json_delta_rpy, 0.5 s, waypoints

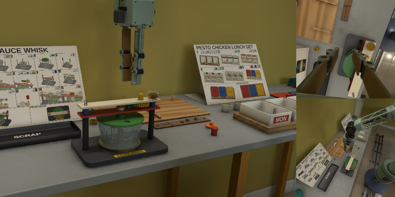R 179 -678 1075, -1 1 -100, -11 99 1, 45. Base. Camera 651 259 1303, -48 -83 -28, -87 48 6

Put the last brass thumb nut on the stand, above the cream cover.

{"arm": {"position": {"x": 42.5, "y": -93.3, "z": -44.9}, "rotation": {"roll": -0.7, "pitch": -0.3, "yaw": 40.7}}, "base": {"forward": 0.0, "left": -0.1, "turn_left": 0.0}}
